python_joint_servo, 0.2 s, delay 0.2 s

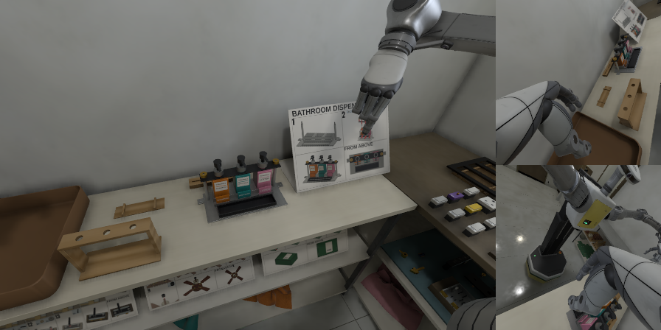R joints 101 90 -99 81 -38 105 64, 491 -420 342, 5 -1 -100, -61 79 -4, 20, tips 14 25 134, 16 76 135, 7 47 80, -11 44 71. L joints 95 105 -80 118 113 -56 -1, 548 414 329, 0 0 -100, -82 57 0, 69, tips 12 -8 134, 26 -93 135, 7 -94 135, -11 -43 71. Torso joints 694. Base. Head -16 39. Camera 137 -24 580, 75 -22 -63, -28 -96 0
right.servo_j([1.762, 1.572, -1.724, 1.413, -0.671, 1.825, 1.112])
right.gripper.move(0.020)
right.move_thumb(0.014, 0.025, 0.134)
right.move_index(0.016, 0.076, 0.135)
right.move_middle(0.007, 0.047, 0.080)
right.move_ring(-0.011, 0.044, 0.071)
left.servo_j([1.665, 1.830, -1.403, 2.066, 1.966, -0.984, -0.022])
left.gripper.move(0.069)
left.move_thumb(0.012, -0.008, 0.134)
left.move_index(0.026, -0.093, 0.135)
left.move_middle(0.007, -0.094, 0.135)
left.move_ring(-0.011, -0.043, 0.071)
torso.move(0.694)
base.move(0.000, 0.000, 0.000)
head.move(-0.282, 0.672)

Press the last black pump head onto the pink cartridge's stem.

finish()
